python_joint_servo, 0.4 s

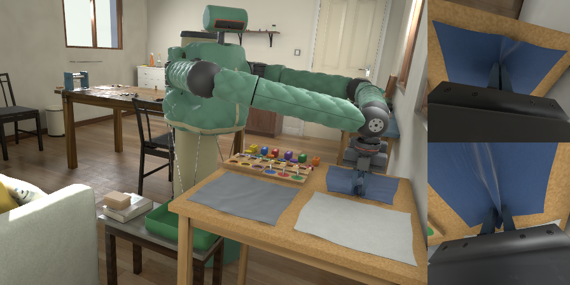R joints 95 23 -104 70 -82 80 -72, 964 -96 774, 0 0 -100, 89 46 0, 16. L joints 88 25 -92 82 88 -87 -6, 891 44 773, 0 0 -100, 88 47 0, 2. Torso joints 490. Base. Camera 1428 -952 1151, -79 55 -28, 56 83 5
right.servo_j([1.653, 0.402, -1.815, 1.217, -1.437, 1.391, -1.256])
right.gripper.move(0.016)
left.servo_j([1.529, 0.442, -1.598, 1.428, 1.531, -1.512, -0.097])
left.gripper.move(0.002)
torso.move(0.490)
base.move(0.000, 0.000, 0.000)

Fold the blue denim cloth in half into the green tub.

right.servo_j([1.649, 0.402, -1.815, 1.215, -1.436, 1.389, -1.259])
right.gripper.move(0.011)
left.servo_j([1.527, 0.442, -1.599, 1.427, 1.530, -1.512, -0.098])
left.gripper.move(0.000)
